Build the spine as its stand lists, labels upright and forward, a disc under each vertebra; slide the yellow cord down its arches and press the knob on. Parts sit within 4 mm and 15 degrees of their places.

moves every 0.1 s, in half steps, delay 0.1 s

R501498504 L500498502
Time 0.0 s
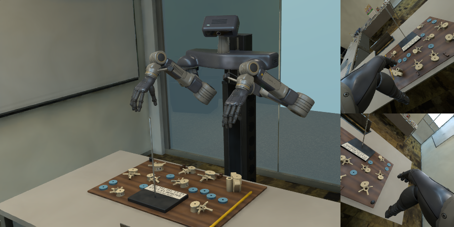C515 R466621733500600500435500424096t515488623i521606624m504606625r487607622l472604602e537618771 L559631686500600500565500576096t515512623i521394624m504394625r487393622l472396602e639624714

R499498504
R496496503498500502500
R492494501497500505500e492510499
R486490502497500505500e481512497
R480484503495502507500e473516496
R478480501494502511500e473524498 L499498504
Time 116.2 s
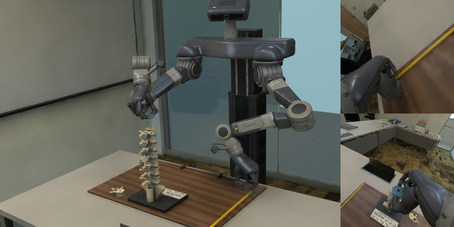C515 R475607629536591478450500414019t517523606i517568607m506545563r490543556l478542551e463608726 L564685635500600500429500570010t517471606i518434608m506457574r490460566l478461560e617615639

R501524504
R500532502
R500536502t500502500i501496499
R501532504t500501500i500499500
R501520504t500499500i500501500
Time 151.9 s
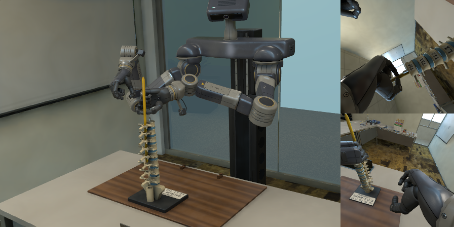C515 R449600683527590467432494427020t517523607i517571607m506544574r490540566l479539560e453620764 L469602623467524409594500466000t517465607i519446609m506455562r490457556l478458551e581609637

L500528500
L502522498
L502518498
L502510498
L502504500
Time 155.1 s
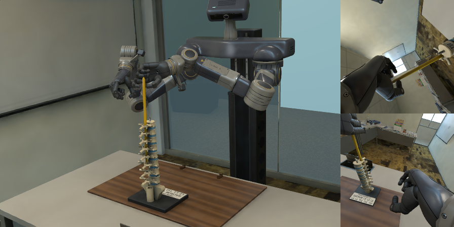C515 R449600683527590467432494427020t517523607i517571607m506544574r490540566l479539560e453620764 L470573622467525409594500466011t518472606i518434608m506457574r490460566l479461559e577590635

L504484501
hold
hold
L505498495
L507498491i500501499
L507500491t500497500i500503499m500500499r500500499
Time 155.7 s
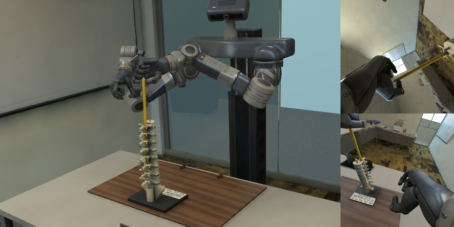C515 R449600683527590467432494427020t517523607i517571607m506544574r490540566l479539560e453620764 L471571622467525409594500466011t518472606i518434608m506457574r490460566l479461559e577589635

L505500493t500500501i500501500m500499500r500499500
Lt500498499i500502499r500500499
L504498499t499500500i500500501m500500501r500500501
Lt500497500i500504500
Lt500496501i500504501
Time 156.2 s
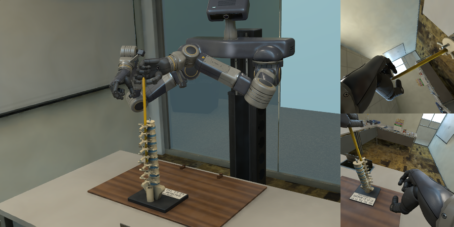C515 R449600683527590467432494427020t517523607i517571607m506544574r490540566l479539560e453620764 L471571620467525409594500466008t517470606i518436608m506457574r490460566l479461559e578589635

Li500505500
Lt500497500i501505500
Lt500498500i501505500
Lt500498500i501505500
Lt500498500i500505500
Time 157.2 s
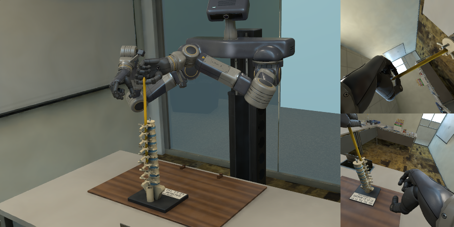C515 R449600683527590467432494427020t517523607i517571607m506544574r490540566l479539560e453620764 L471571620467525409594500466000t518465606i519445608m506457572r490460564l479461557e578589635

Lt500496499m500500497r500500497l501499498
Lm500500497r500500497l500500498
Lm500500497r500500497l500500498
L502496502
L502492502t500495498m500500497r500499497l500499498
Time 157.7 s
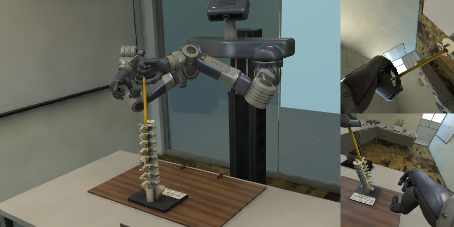C515 R449600683527590467432494427020t517523607i517571607m506544574r490540566l479539560e453620764 L471571620467525409594500466000t518465606i519445608m506457567r491460560l479460554e578589635

L504490501
L504490501m500500497l500499498
L502492502500500498500m500499498r499499499
L499496504497500496500
L497498507497500494500
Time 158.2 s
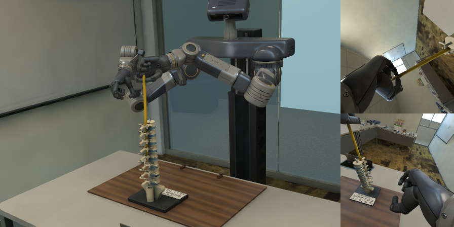C515 R449600683527590467432494427020t517523607i517571607m506544574r490540566l479539560e453620764 L471569620467525409594499466000t518465606i519445608m506456564r490459557l479459552e578588635

L497498507497500492500m500499499r500499499l500499499
L497498507497500492500
L497498507499500494500
L497498505499500494500
L499498504
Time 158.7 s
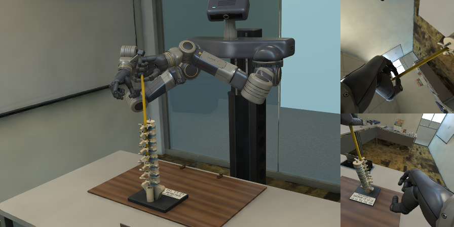C515 R449600683527590467432494427020t517523607i517571607m506544574r490540566l479539560e453620764 L469569622469525408594492466000t518465606i519445608m506455563r490458556l478458551e575585636

hold
hold
hold
L502506502
L502512502
L502518502
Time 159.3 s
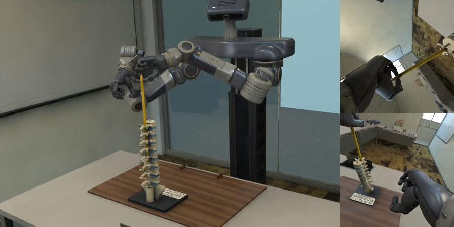C515 R449600683527590467432494427020t517523607i517571607m506544574r490540566l479539560e453620764 L469570622469525408594491466000t518465606i519445608m506455563r490458556l478458551e574585636

L504520499e510510496
L504524499500500502500
L502526502501500504500
L502532502
L504536501500500502500
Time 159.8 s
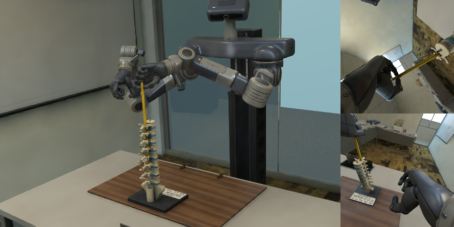C515 R449600683527590467432494427020t517523607i517571607m506544574r490540566l479539560e453620764 L469577622468524408594493466000t518465606i519445608m506455563r490458556l478458551e576589636

L504542501
L502546502
L502550500
L502552502500500502500
L502554502e510532502
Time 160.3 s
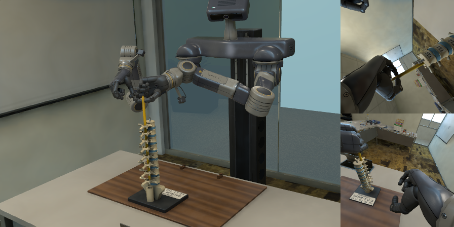C515 R449600683527590467432494427020t517523607i517571607m506544574r490540566l479539560e453620764 L469590622468524408594494466000t518465606i519445608m506455563r490458556l478458551e578597636

L502552502
L504546499
L504538499
L502530502
L502524502
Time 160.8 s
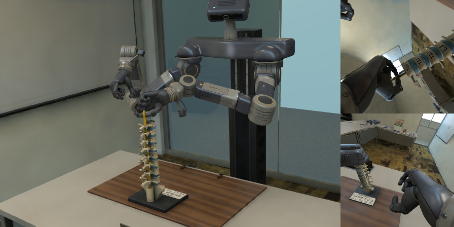C515 R449600683527590467432494427020t517523607i517571607m506544574r490540566l479539560e453620764 L469603622468524408594494466000t518465606i519445608m506455563r490458556l478458551e580606637

L502520502
L502514502
L502508502
hold
hold
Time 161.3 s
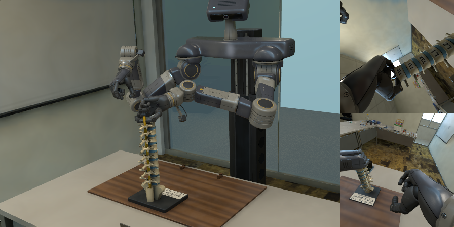C515 R449600683527590467432494427020t517523607i517571607m506544574r490540566l479539560e453620764 L469607622468524408594494466000t518465606i519445608m506455563r490458556l478458551e581609638

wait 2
R505504505500496502500 Lt500497499i500504498r500499500
R506514513502494502500 Lt500499499i500501499
R508526523503488504500 Lt500501500i500499500r500501500
R511536531505484505500 Lt500502500i500498500r500501500
R514550540505478507500 Lt500504501i500497500
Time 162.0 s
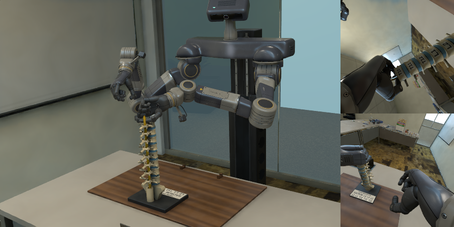C515 R450604686527591469436494424020t517523607i517571607m506544574r490540566l479539560e454623766 L469607622468524408594494466001t518466606i519444608m506455563r490458556l478458551e581609638

R516562548505472507500 L502496502t500505500i500496500
R517568554505470509500 L504488501503500504500t500505500i499492499m500501505r500500503l500502504
R519572556506468511500 L508476501503500506500t500502500i499494500m500502507r500501503l500501503
R519574558506468511500e552548547 L522464499501500506500i499496500m500501508r500501507l501502506
R519574558506466511500e555546544 L540454496503498506500t500499500m500500506l500501503
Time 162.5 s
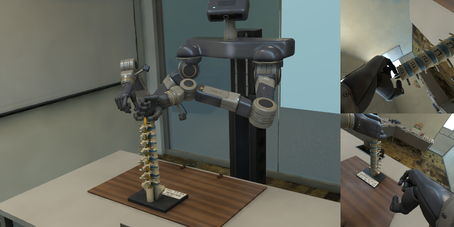C515 R453621699526595481458494410020t517523607i517571607m506544574r490540566l479539560e464637777 L469605622468525409594496466010t518472606i518437608m506456567r490459559l478460553e581609637

R519574558504466514500e560546537 L564456492507490503500m500500505l500500503
R519574558504468514500 L583466489512482500500r500500502l500500502
R519574558502468512500 L597474487514476498500r500500502
R519574558502466512500 L603484488515472496500r500500502e539488492
R519574558502466514500 L605488488516470498500l500500501e538488494
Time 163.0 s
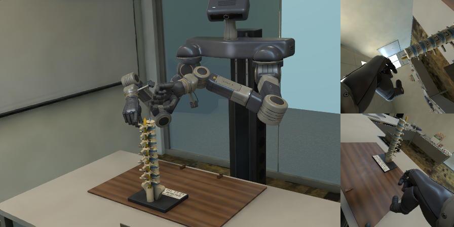C515 R458644717519598492491493401020t517523607i517571607m506544574r490540566l479539560e487652787 L491595619480533408598500479010t518471607i517435608m506457574r490460565l478460558e593605634

R517576558500466514500 L605488488516470498500e536492496
R517576556500466512500 L601490488518472497500e536494496
R517576556500468512500 L597490487516472500500e536494498
R516574552498468512500 L585492489514476500500l501501501e531494501
R515572544498470512500 L569492491512480500500e526496500
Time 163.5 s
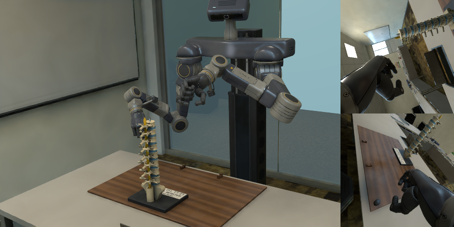C515 R463666733509600495522493403020t517523607i517571607m506544574r490540566l479539560e508659785 L518592616504546411600500505010t518471607i517435608m506457574r490460566l478460559e604604634

R511564533498474510500 L550494494
R508554523497478509500 L532496499502496500500
R504540514 L518498499
R501528508500496502500
R501514504
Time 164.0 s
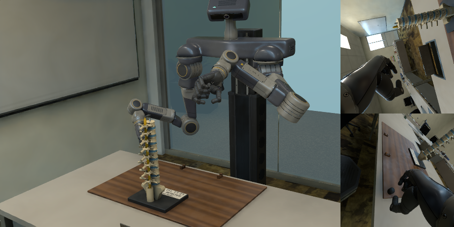C515 R465681739503600494540493409020t517523607i517571607m506544574r490540566l479539560e517661779 L529592614510550414599500512010t518471607i517435608m506457574r490460566l479461560e608605634

hold
hold
hold
hold
R503506493507500503500
R506512487511500504500
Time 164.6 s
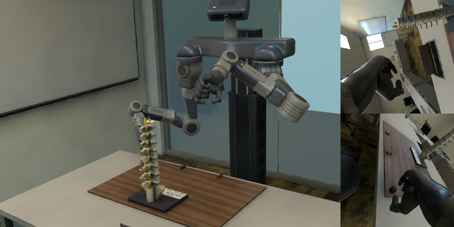C515 R465683739502600496541496409020t517523607i517571607m506544574r490540566l479539560e518661779 L529592615510550414599500512010t518471607i517435608m506457574r490460566l479461560e608605634

R508518485509500503500
R506524487
R503526493
R502526500
R500520502
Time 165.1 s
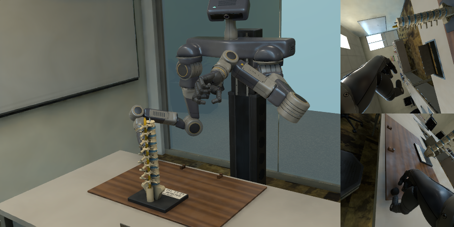C515 R466688736501600500541500409020t517523607i517571607m506544574r490540566l479539560e520661776 L529592614510550414599500512010t518471607i517435608m506457574r490460566l479461560e608604634

R502512502
hold
hold
R500500502
Rt500505500i500495501
hold
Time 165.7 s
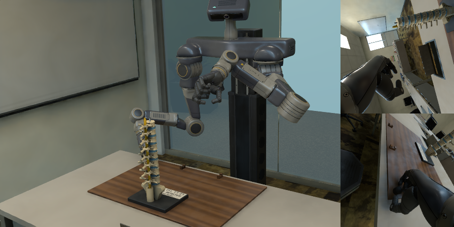C515 R466691736501600500541500409020t517523607i517571607m506544574r490540566l479539560e522661775 L529592614510550414599500512010t518471607i517435608m506457574r490460566l479461560e608605634

R500500500i500495500
Rt501502500i501494500
Rt501501500i501494500
Rt501502500i501495500
Rt500503500i501494500
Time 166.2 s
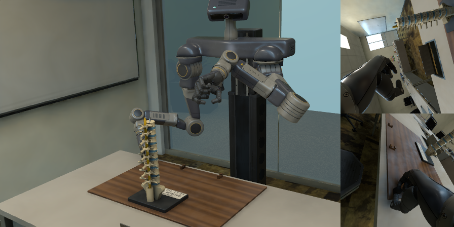C515 R466691736501600500541500409010t518528607i518562608m506544574r490540566l479539560e521661775 L529592614510550414599500512010t518471607i517435608m506457574r490460566l479461560e608605634

Rt500504498i501495497l500500499
Rt501514493i503486491m500500497r500500497l500500498
Rt503523487i505479484l501500497
Rt503525486i504477483m500500497r500500497
Rt502526485i503475482m500500497r500500497l501501497
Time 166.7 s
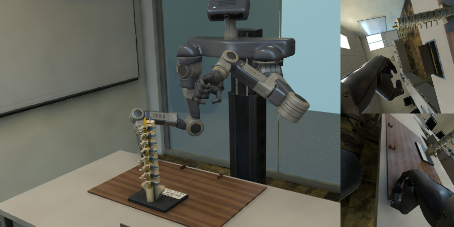C515 R466691736501600500541500409007t518530606i520561608m506544571r490540564l479539558e521661775 L529592614510550414599500512010t518471607i517435608m506457574r490460566l479461560e608605634

Rm500500497r500500497
Rt503526484i506474481m500500497l501500498
Rm500500497r500500497l500500498
hold
Rm500500497r500501497l500500498
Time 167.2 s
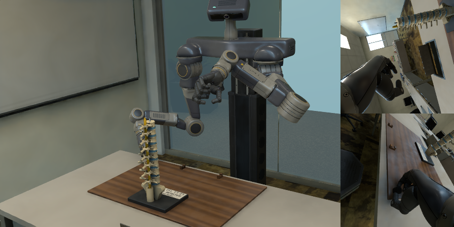C515 R466691736501600500541500409007t519531607i518561609m506544567r490540559l479540554e521661775 L529592614510550414599500512010t518471607i517435608m506457574r490460566l479461560e608605634

hold
R502494502m500500497l500501498
R502484500m500501498r499501498
R501468494
R502454486e478500512
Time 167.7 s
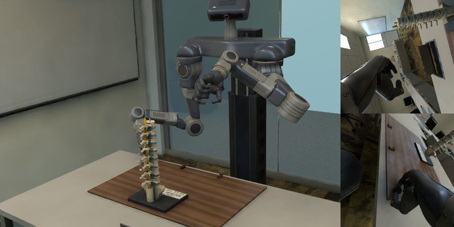C515 R466689736500600500540500409007t519531607i518561609m506544563r490541557l478541552e521661775 L529592614510550414599500512010t518471607i517435608m506457574r490460566l479461560e608605634

R504442471500502500500t501525483i506474480r500502499l500501499e468498515
R505432453e451496524
R505428443500504500500e433492527
R508428432498504500500e421488523
R509430428498504500500
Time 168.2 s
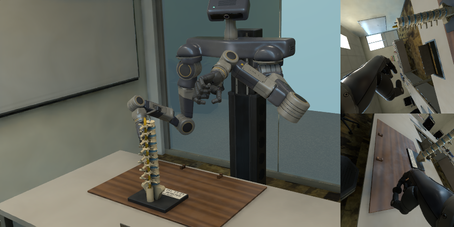C515 R467671724500600501539501408007t519531607i518561609m506545563r490543556l478542551e509660781 L529592614510550414599500512010t518471607i517435608m506457574r490460566l479461560e608605634

R509430426500504500500
R507430426500506500500
R507432426
R509432426498504498500
R509430426498504498500
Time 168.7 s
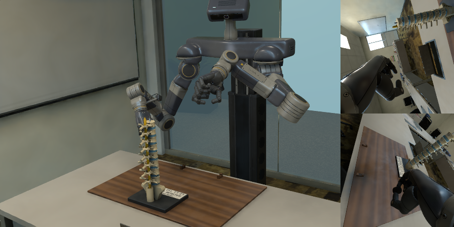C515 R469650701500600501535501406007t519531607i518562609m506545563r490543556l478542551e479649776 L528592614510550414599500512010t518471607i517435608m506457574r490460566l479461560e608605634

R507430426498504500500
R507430426498506500500
R509430426
R509430426498504500500
R507430426498504500500
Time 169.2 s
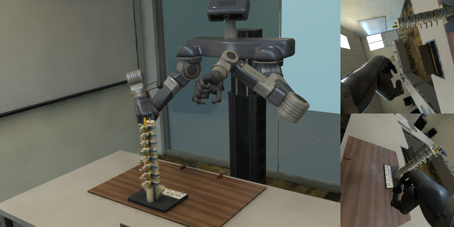C515 R470633682500600500532500405007t519531607i518562609m506545563r490543556l478542551e465637762 L528592614510550414599500512010t518471607i517435608m506457574r490460566l479461560e608605634

R507430426500504500500e471428432
R509432426500504500500
R509432428498504500500
R509432426498504500500
R508436422498504502500
